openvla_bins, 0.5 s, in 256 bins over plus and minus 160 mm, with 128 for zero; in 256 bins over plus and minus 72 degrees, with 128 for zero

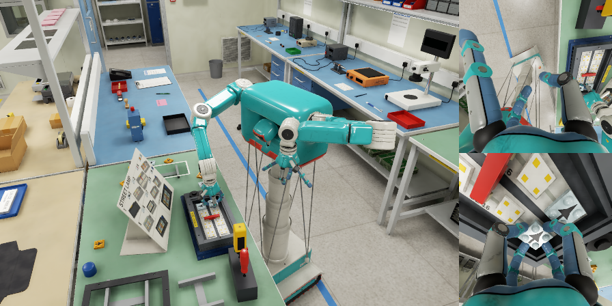R -77 228 1553, 8 80 60, -29 -56 78, 34, tips 0 -24 123, 24 0 123, 0 23 123, -23 0 122. L 215 100 1268, 3 84 53, -57 46 -68, 22, tips 0 18 123, 95 0 110, 0 -18 124, -96 0 108. Base. Camera 1071, -3 -85 -53

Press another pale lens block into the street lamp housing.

129 128 130 128 128 128 38 128 122 132 138 128 134 128 137 134 118 128 134 128 128 128 128 128 128 45 128 128 128 128 128 128 128 128 128 128 128 128 128 128 128
